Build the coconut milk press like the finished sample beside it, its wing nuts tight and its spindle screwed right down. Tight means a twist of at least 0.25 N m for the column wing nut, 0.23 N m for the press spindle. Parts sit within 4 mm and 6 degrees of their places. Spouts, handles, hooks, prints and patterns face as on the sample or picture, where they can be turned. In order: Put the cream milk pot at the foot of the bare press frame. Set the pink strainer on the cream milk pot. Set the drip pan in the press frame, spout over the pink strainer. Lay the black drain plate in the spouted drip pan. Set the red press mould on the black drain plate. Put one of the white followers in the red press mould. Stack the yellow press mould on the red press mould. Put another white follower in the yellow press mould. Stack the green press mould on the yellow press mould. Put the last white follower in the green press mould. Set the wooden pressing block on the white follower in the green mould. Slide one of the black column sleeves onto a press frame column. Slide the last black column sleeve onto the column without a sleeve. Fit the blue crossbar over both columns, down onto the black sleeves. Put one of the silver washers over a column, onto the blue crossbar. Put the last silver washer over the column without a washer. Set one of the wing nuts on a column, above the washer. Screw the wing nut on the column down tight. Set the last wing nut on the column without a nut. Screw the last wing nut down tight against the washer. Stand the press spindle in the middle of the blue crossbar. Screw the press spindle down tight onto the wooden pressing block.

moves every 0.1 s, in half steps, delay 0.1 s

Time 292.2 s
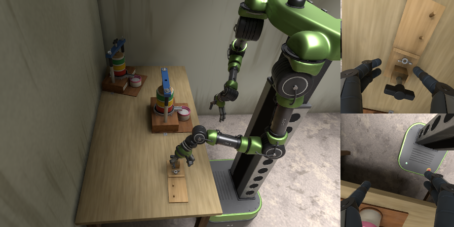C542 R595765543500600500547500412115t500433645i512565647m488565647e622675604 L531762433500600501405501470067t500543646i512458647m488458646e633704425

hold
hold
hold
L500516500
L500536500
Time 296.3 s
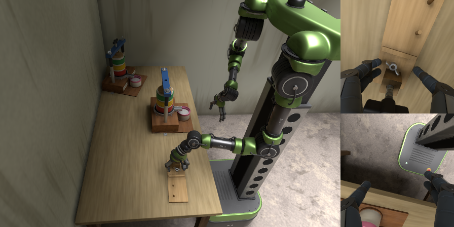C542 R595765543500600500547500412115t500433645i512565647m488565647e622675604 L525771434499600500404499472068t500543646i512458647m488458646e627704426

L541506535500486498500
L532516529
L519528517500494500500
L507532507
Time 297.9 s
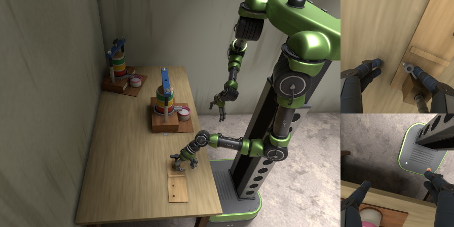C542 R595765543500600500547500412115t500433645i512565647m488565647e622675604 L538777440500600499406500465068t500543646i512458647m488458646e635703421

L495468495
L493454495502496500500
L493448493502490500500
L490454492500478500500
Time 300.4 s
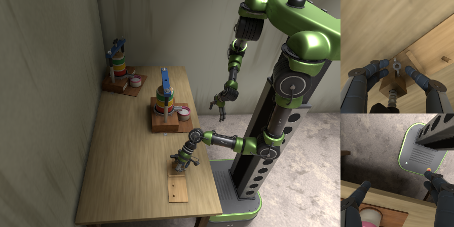C542 R595765543500600500547500412115t500433645i512565647m488565647e622675604 L533775437496600504436501423032t500524645i512475646m488475646e628704424

Lm500503501
Lt500491497i500507498m500507498
Lt500481492i500515495m500514495
Lt500501500i500500501m500500501
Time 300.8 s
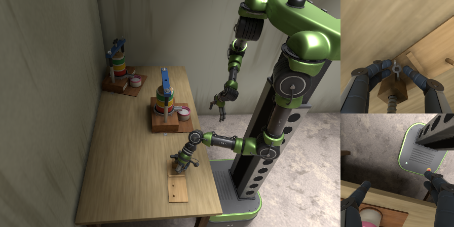C542 R595765543500600500547500412115t500433645i512565647m488565647e622675604 L533777437496600504436500423022t500519645i512481646m488480646e628704424

Lt500508503i500496502
Lt500509503i500495502m500494503
Lm500497501
Lt500496500i500504500m500505500
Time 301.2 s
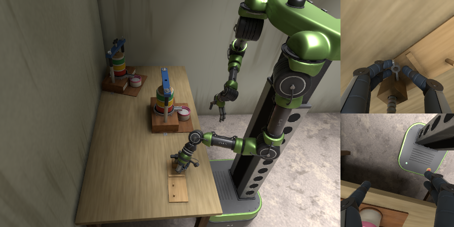C542 R595765543500600500547500412115t500433645i512565647m488565647e622675604 L533777437496600504436500423021t500520645i512482647m488481647e628704424

L500500498
Lt500495500i500506500m500506500
Lt500495500i500505500m500506500
Lt500495500i500505500m500506500
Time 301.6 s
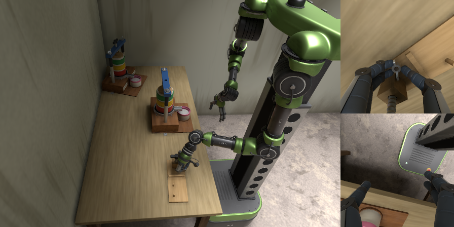C542 R595765543500600500547500412115t500433645i512565647m488565647e622675604 L533777437496600504436500423014t500516646i512485647m488486647e628704424

Lt500499500i500501500m500503500
Lt500496498i500504498m500503498
Lt500492496i500506497m500506497
Lt500489495i500508496m500508496
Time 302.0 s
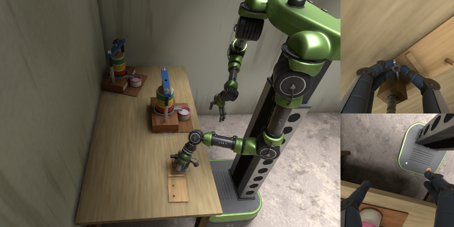C542 R595765543500600500547500412115t500433645i512565647m488565647e622675604 L533777437496600504436500423011t500515646i512486647m488488647e628704424

Lt500490496i500508497
L502494500
L502482500
L516462497500504500500
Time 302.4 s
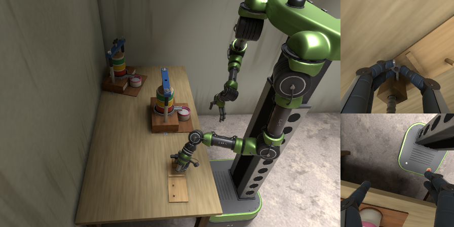C542 R595765543500600500547500412115t500433645i512565647m488565647e622675604 L533777437496600504436500423009t500514645i512487646m488488647e628704424

L541442493502510500500
L575436488504518499500
L607446485504526499500
L618450499504534499500
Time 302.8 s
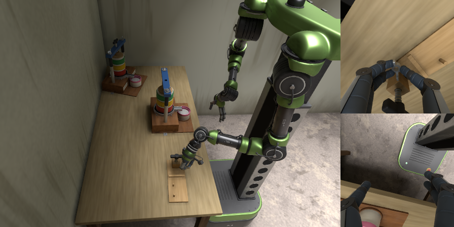C542 R595765543500600500547500412115t500433645i512565647m488565647e622675604 L540768436496600505431501427009t500514645i512487646m488488647e634703422

L612444523504542501500
L585432554504544499500
L549422581504540499500
L516416601502536498500
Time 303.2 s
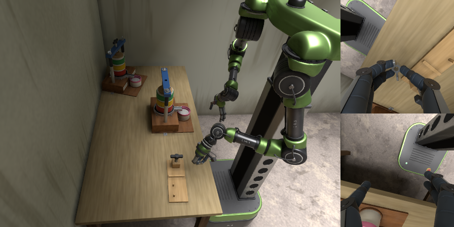C542 R595765543500600500547500412115t500433645i512565647m488565647e622675604 L557759440497600507417502444009t500514645i512487646m488488647e651698414

L491414609502532498500
L478414614500530498500
L472414615500526498500
L470416615500526498500
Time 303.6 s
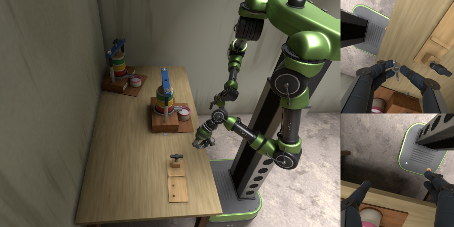C542 R595765543500600500547500412115t500433645i512565647m488565647e622675604 L556746457499600508409502460009t500514645i512487646m488488647e643699409

L468416616500524500500
L468416616500524500500
L468416616500524500500
L468416614500524500500
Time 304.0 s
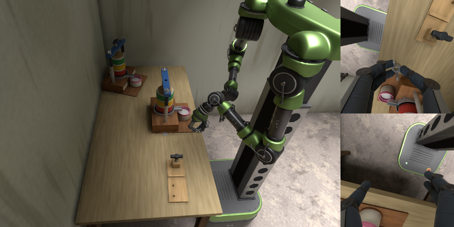C542 R595765543500600500547500412115t500433645i512565647m488565647e622675604 L551732476500600507404502472009t500514645i512487646m488488647e627704417

L466418614500524500500
L466418614500524500500
L466420614500524500500
L464422616500524500500
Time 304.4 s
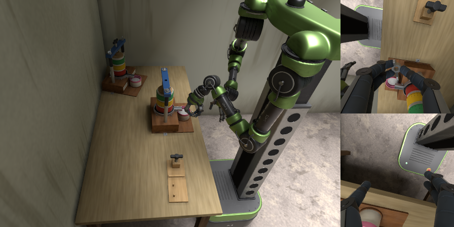C542 R595765543500600500547500412115t500433645i512565647m488565647e622675604 L545719494501600506401502485009t500514645i512487646m488488647e612705433

L460426617502524502500
L457432620502524502500
L453438620502524502500
L451444621500524502500
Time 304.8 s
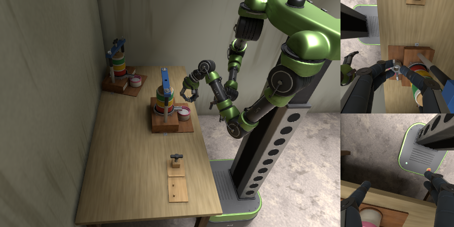C542 R595765543500600500547500412115t500433645i512565647m488565647e622675604 L538708514502600506400502498009t500514645i512487646m488488647e599700450

L449448623500522502500
L445452624500522502500
L443456624502522502500
L441460624502522502500
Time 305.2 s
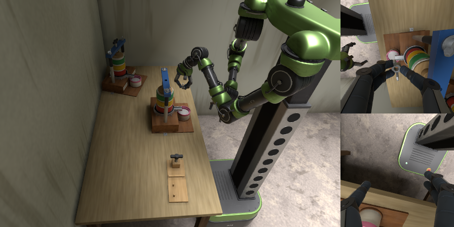C542 R595765543500600500547500412115t500433645i512565647m488565647e622675604 L530700534502600505401501511009t500514645i512487646m488488647e589692467

L441466624502522502500
L439468625502522502500
L437472623502522502500
L435474624502520502500
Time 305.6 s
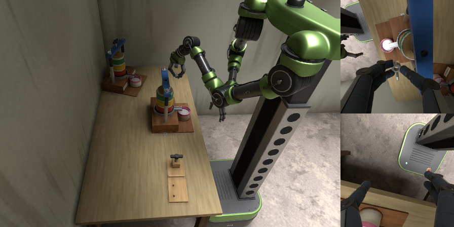C542 R595765543500600500547500412115t500433645i512565647m488565647e622675604 L520695554503600505403501523009t500514645i512487646m488488647e580679481

L435476622502520502500
L443478610505518503500
L453482590505514503500
L468488561502510502500
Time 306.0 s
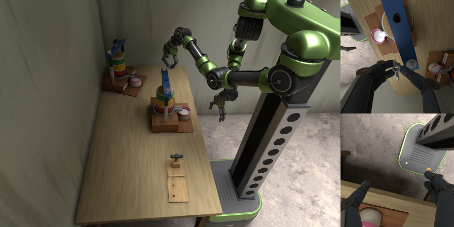C542 R595765543500600500547500412115t500433645i512565647m488565647e622675604 L510691573503600505406501534009t500514645i512487646m488488647e572660494

L483494531502506502500
hold
hold
hold
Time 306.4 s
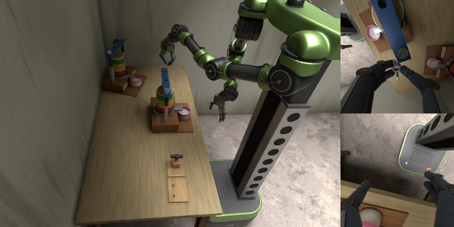C542 R595765543500600500547500412115t500433645i512565647m488565647e622675604 L506691579503600506407500537009t500514645i512487646m488488647e569649498

hold
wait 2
L506498497
hold
hold
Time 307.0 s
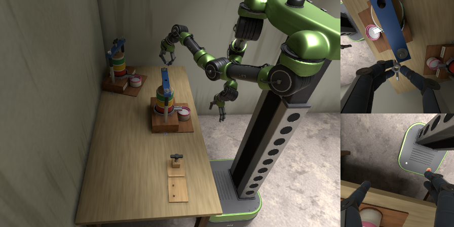C542 R595765543500600500547500412115t500433645i512565647m488565647e622675604 L506691579502600506407500537009t500514645i512487646m488488647e569650498

hold
hold
L488500488500500498500
L476504480497500496500
L469510475
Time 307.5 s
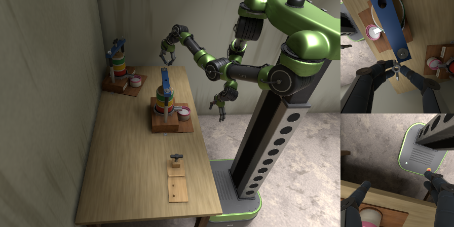C542 R595765543500600500547500412115t500433645i512565647m488565647e622675604 L506691579503600506407500537009t500514645i512487646m488488647e569650498

L476516478497500496500
L485518484
L494518491
L499516496
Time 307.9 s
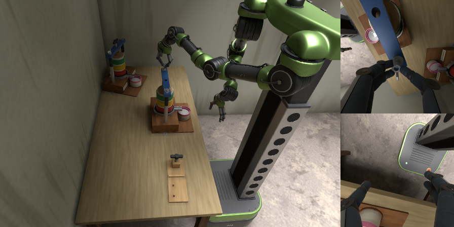C542 R595765543500600500547500412115t500433645i512565647m488565647e622675604 L502693576505600504407503537009t500514645i512487646m488488647e566648497

L502516498
L502510498
hold
hold
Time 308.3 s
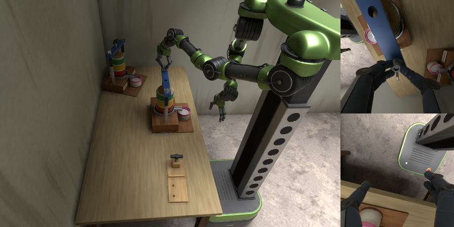C542 R595765543500600500547500412115t500433645i512565647m488565647e622675604 L501696576505600504407503537009t500514645i512487646m488488647e566648497

hold
hold
L506498497t500496499i500504499m500504499
L507498495t500499500i500501500m500501500
L509498494t500501500i500499500m500499500
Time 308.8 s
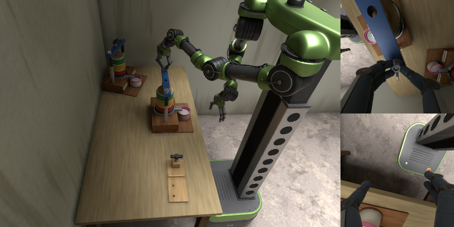C542 R595765543500600500547500412115t500433645i512565647m488565647e622675604 L501696576505600504407503537010t500514645i512486647m488488647e566648497

L509496494500500502500t500502500i500497500m500497500
L511498494498500502500t500503500i500495500m500496500
L513498494t500507499i500492500m500490500
L515498493t500517499i500485500m500483500
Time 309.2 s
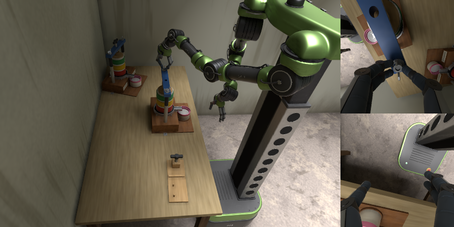C542 R595765543500600500547500412115t500433645i512565647m488565647e622675604 L502696575504600504407502537018t500519646i512483647m488485647e567650496

L515498493t500527498i500478500m500477500
L513496494498500502500t500529499i500474500m500474500
L513496494t500524500i500474500m500474500
L513498494498500502500t500513500
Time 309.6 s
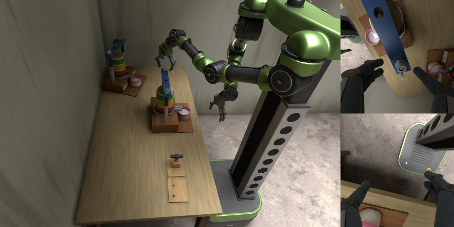C542 R595765543500600500547500412115t500433645i512565647m488565647e622675604 L504696574503600503407502537072t500548645i512459647m488459647e568653496

L515498493498500502500m500490499
L515496493t500501500m500496499
L515496493498500502500
L515496493
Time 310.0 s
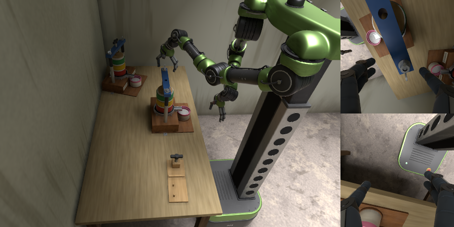C542 R595765543500600500547500412115t500433645i512565647m488565647e622675604 L506696574502600502407501537094t500556645i512446647m488445647e569655495

L515498493498500502500i500499500
L515498491498500502500
L515496491496500503500
L515496491
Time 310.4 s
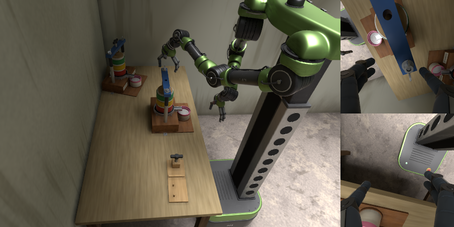C542 R595765543500600500547500412115t500433645i512565647m488565647e622675604 L508696573501600501407500537094t500556645i512445647m488445647e571657495

L517496495
L523498506
L529498517
L538498518
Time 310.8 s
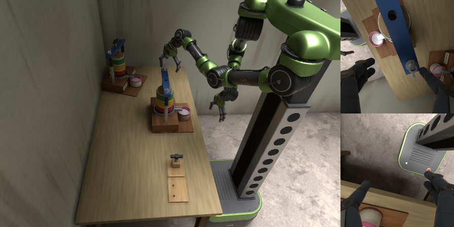C542 R595765543500600500547500412115t500433645i512565647m488565647e622675604 L511696573501600500407500537094t500556645i512445647m488445647e572659495

L543498511
L546498496
L546498484t500499501
L537498471
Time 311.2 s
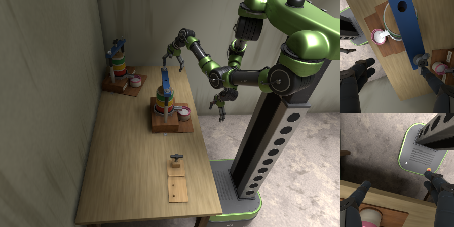C542 R595765543500600500547500412115t500433645i512565647m488565647e622675604 L516696574500600500407500537097t500559645i512445647m488445647e575660496

L525500459t500496501
L508500454t500494501
L491500449t500493501
L474500456
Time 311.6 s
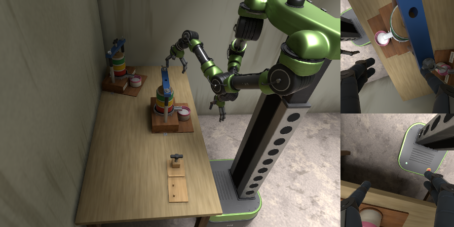C542 R595765544500600500547500412115t500433645i512565647m488565647e622675604 L520696570500600500407500538096t500558645i512445647m488445647e578667492

L464500468
L457500487
L456500504
L463500521t500503500
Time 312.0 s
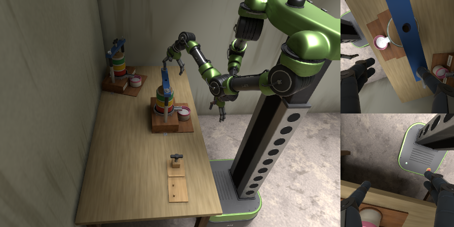C542 R595765543500600500547500412115t500433645i512565647m488565647e622675604 L514696565501600500407500537090t500552646i512445647m488445647e576668490

L473498531t500504500
L489498539t500506500
L503498542500500502500t500506499
L522498541t500506499
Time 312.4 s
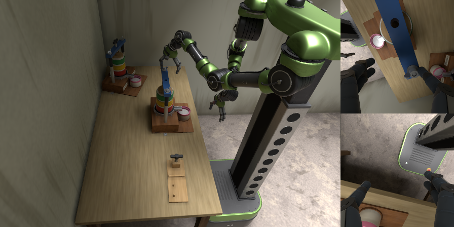C542 R595765543500600500547500412115t500433645i512565647m488565647e622675604 L510696570501600500407501537092t500554646i512445647m488445647e573662493

L534498532
L546496518t500503499
L549498503
L548498485t500499500
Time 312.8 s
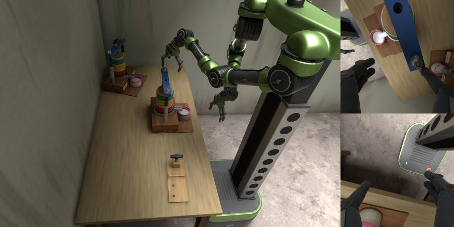C542 R595765543500600500547500412115t500433645i512565647m488565647e622675604 L514696575500600500407500537099t500561645i512445647m488445647e574659496

L542498472t500496500
L527498461t500495501
L514500453t500493501
L495500450t500492502
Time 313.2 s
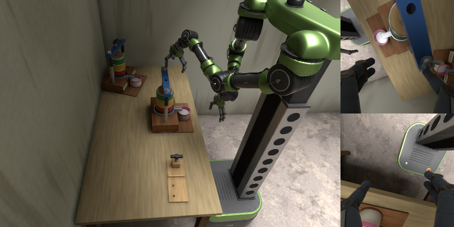C542 R595765544500600500547500412115t500433645i512565647m488565647e622675604 L520696572500600501407499538101t500563644i512445647m488445647e578665494

L477502449t500492501
L465500466
L458500483t500499500
L458500504t500502500
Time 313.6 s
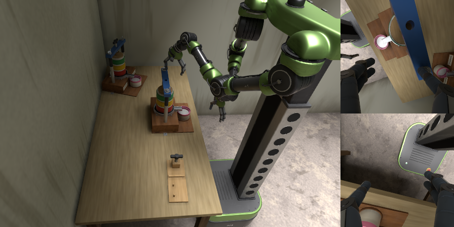C542 R595765543500600500547500412115t500433645i512565647m488565647e622675604 L516696565500600500407500538091t500553646i512445647m488445647e577669490

L463500519t500503500
L473500531t500505500
L485498539t500506500
L502498542
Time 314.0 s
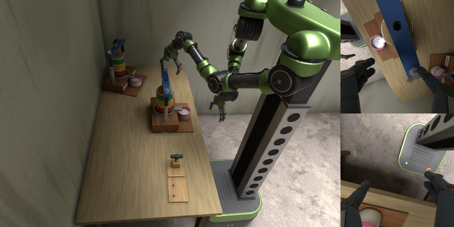C542 R595765543500600500547500412115t500433645i512565647m488565647e622675604 L510696568500600499407500537091t500553646i512445647m488445647e574664492

L519498539t500505499
L534498530t500504499
L544498520t500503499
L547498504
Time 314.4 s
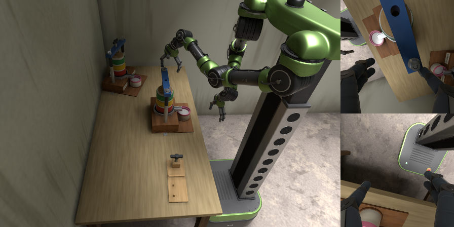C542 R595765543500600500547500412115t500433645i512565647m488565647e622675604 L512696574500600500407500537097t500559645i512445647m488445647e574659496

L547498490t500499500
L536498485t500497501
Lt500495501
Lt500494501
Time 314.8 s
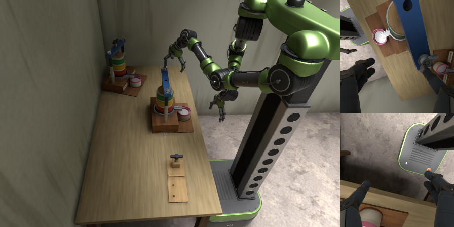C542 R595765543500600500547500412115t500433645i512565647m488565647e622675604 L518696574500600500407500537100t500562645i512445647m488445647e577662495

Lt500493501
Lt500493501
Lt500493501
Lt500493501
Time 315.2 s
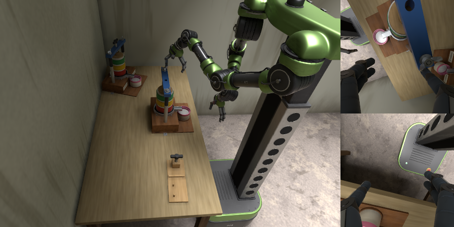C542 R595765543500600500547500412115t500433645i512565647m488565647e622675604 L519696574500600500407500537097t500559645i512445647m488445647e577663495

hold
hold
L508500486
L511500474
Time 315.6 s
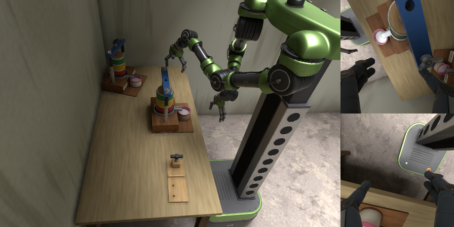C542 R595765543500600500547500412115t500433645i512565647m488565647e622675604 L519696574500600500407500537094t500556646i512445647m488445647e578663495

L509500462
L502500455t500497500
L488500457
L475498464t500499500
